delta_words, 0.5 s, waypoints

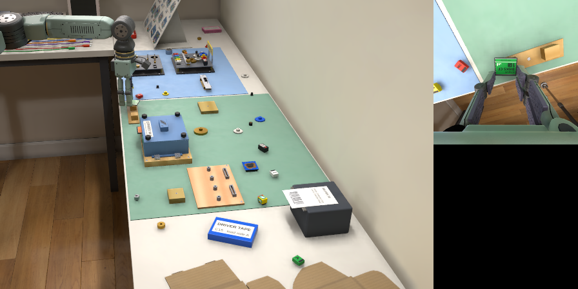R -291 756 1712, 0 100 0, -14 0 -99, 41. Base. Camera 1578, 1 48 88, 100 -2 0

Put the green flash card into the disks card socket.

R right 7 up 27 near 155 ccw 19 close 6 B500500500
